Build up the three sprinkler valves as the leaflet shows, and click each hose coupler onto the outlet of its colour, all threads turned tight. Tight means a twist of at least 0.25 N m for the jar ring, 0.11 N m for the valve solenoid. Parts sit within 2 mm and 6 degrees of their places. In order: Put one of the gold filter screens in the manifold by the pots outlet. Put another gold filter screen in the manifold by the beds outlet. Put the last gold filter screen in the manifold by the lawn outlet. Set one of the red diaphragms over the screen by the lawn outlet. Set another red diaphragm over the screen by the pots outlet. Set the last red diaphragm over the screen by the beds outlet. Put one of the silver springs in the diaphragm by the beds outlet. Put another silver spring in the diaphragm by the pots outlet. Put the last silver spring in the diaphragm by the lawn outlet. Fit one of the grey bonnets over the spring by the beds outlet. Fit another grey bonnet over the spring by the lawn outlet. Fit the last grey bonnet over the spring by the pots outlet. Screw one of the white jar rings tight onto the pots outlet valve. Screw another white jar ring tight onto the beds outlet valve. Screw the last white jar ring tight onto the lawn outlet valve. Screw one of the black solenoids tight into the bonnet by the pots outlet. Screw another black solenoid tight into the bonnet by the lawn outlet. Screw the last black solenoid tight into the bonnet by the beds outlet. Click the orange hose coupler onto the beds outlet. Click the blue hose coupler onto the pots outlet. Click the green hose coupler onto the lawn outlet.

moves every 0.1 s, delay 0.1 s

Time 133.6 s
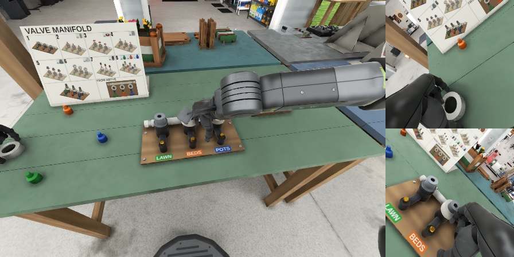C549 R503590326500600501456499590040t515507624i514579625m506544574r490540566l479539559e592532301 L349605319500600500520500402049t515497624i515410625m507457574r490460566l478461560e360552218 E494541

R478500519499491500500i502506501 L501499501
R489500528499492501500i501508500
R504500532500492501500i500508499
R517499531501492500500i499508499
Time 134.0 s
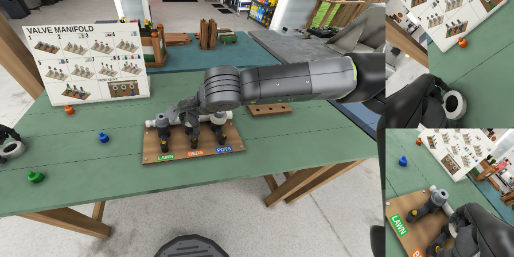C549 R495591334500600499445501583041t515507624i518583626m506544574r490540566l479539559e589533303 L349606319500600500520500402049t515497624i515410625m507457574r490460566l478461560e361552218 E494541

R529499524501493500500i498504499
R535499511500493500500i498499500
R534499496500492500500i497495500
R529498483500492500500i498492501
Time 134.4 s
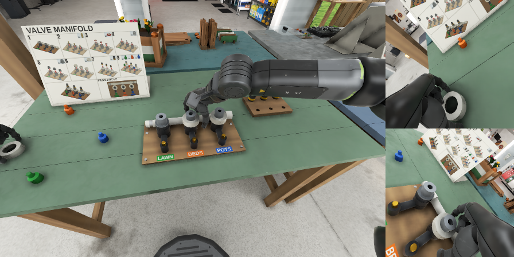C549 R506591341500600500436500577047t515507624i516595624m506544574r490540566l479539559e599536297 L349606319500600500520500402049t515497624i515410625m507457574r490460566l478461560e361552217 E494541

R516498472500492500500i499489501
R503498467500491501500i502488502
R487499470500490501500i503492501e498496500
R475500480500490500500i503499501
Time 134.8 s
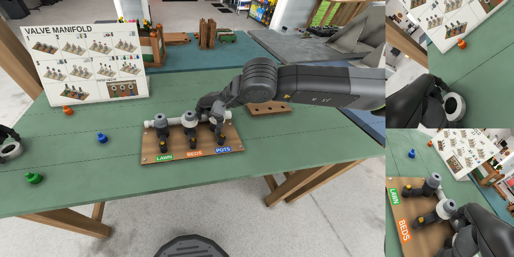C549 R511591332499600500428500570041t514507624i513582625m506544574r490540566l479539559e604536294 L349605319500600500520500402049t515497624i515410625m507457574r490460566l478461560e360552218 E494541

R470500495500490499500i502502500
R472500509500491500500i501505500
R480499523500491500500i500507500
R489499530500492501500i500510500
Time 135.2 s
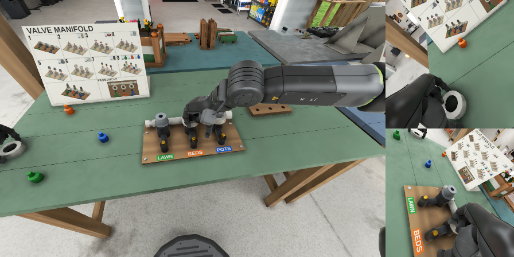C549 R500591331500600500420500560039t515507624i517579626m506544574r490540566l479539559e596536300 L349606319500600500520500402049t515497624i515410625m507457574r490460566l478461560e361552218 E494541

R493499528i498509499
R494499520i498505499
R498499511i498501499
R505499506i499498500
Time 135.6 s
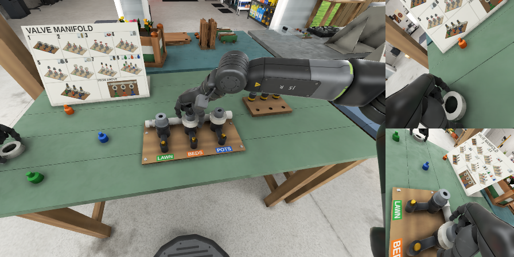C549 R496591340500600500416500555044t515507624i516588625m506544574r490540566l479539559e592537302 L349605319500600500520500402049t515497624i515410625m507457574r490460566l478461560e361552218 E494541

R506499503
hold
R502499500
hold
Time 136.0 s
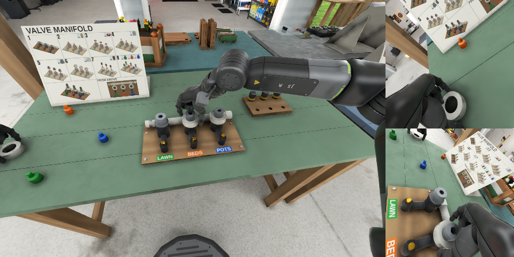C549 R497591342500600500417500555043t515507624i515587625m506544574r490540566l479539559e592538302 L349605319500600500520500402049t515497624i515410625m507457574r490460566l478461560e361552218 E494541

hold
Rt500505500i500494500
hold
Rt500505500i500494500
R500499499t500504500i500499500
Rt500499500
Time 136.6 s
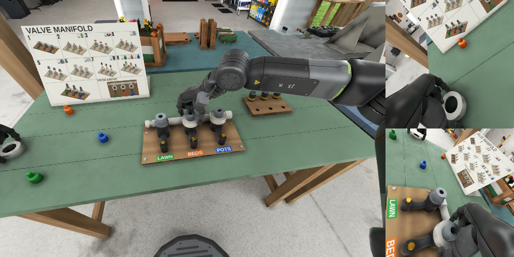C549 R497591342500600500417500555037t515511624i515582625m506544574r490540566l479539559e592538302 L349605319500600500520500402049t515497624i515410625m507457574r490460566l478461560e361552218 E494541

R501499499t501511499i501488499m500500499r500500499l500500499
Rt502523497i503476497m500500497r500500497l500500498
Rt503532494i504468493l500500497
Rm500500497r500500497
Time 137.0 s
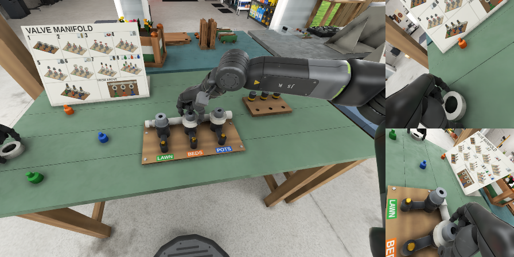C549 R497591342500600500417500555034t515513624i515580625m506544572r490540563l479539557e592538302 L349605319500600500520500402049t515497624i515410625m507457574r490460566l478461560e361552218 E494541

Rt502533492i503468491m500500497r500500497l501501498
Rm500500497r500500497l501501498
Rm500500497r500500497l501501498
R501499499500508500500
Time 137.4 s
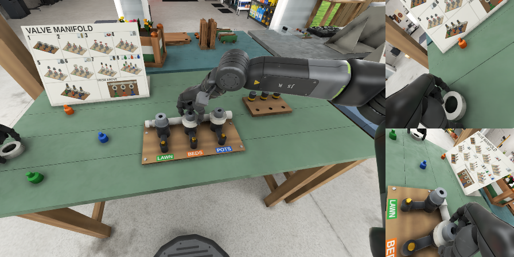C549 R497591342500600500417500555033t514514624i514580625m506544568r490540560l479540555e592538302 L349605319500600500520500402049t515497624i515410625m507457574r490460566l478461560e361552218 E494541

R501499499500524500500t503532492m500500497r500501497l500500498
R501499499500536500500
R501499499500540500500i505467492m500500497l500500498
R501499499500540500500e475485507
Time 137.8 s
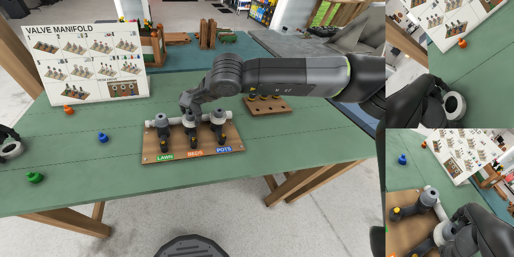C549 R497591342500600500446500584033t515514624i514580625m506544565r490541557l479540552e588533303 L349605319500600500520500402049t515497624i515410625m507457574r490460566l478461560e361552218 E494541

R501499499501537500500m500501498r499501499l500501499
R501499499501533500500
R501499499500533500500
R501498499499533500500r500501499l500501499
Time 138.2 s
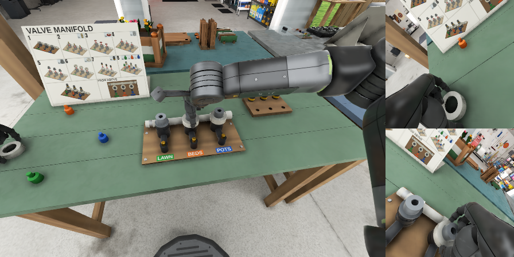C549 R497591342500600501487499599033t512515624i516580625m506545563r490542557l478541551e580530305 L349606319500600500520500402049t515497624i515410625m507457574r490460566l478461560e361552218 E494541

R502498499500533500500
R502499499500533500500t506532492m500500499r500501499
R502499499500533500500t509531492
R502498498500529500500
